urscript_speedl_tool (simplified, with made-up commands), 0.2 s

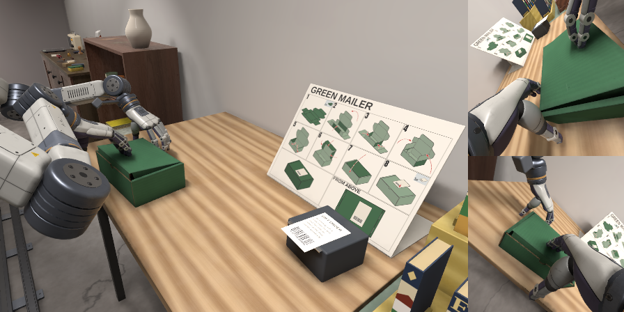R -354 392 779, 7 100 7, 69 -9 72, 96, tips 15 -12 123, 21 106 124, 4 107 125, -13 107 122, -28 103 103. L -283 444 962, 7 100 -5, -86 9 51, 95, tips 15 11 123, 21 -95 127, 4 -104 125, -13 -104 122, -28 -103 103. Base. Camera 1293, 0 44 90, 100 0 0

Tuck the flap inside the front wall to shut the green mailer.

right: speedl(in_tool([0.001, -0.008, 0.049, 0.04, 0.00, 0.00]), a=5)
right: rq_move(0)
right: set_thumb([0.000, 0.000, 0.000])
right: set_index([0.000, 0.000, 0.000])
right: set_middle([0.000, 0.000, 0.000])
right: set_ring([0.000, 0.000, 0.000])
right: set_little([0.000, 0.000, 0.000])
left: speedl(in_tool([0.000, 0.000, 0.000, 0.00, 0.00, 0.00]), a=5)
left: rq_move(0)
left: set_thumb([0.000, 0.000, 0.000])
left: set_index([0.000, -0.019, -0.006])
left: set_middle([0.000, 0.000, 0.000])
left: set_ring([0.000, 0.000, 0.000])
left: set_little([0.000, 0.000, 0.000])
set_base([0.000, 0.000, 0.00])
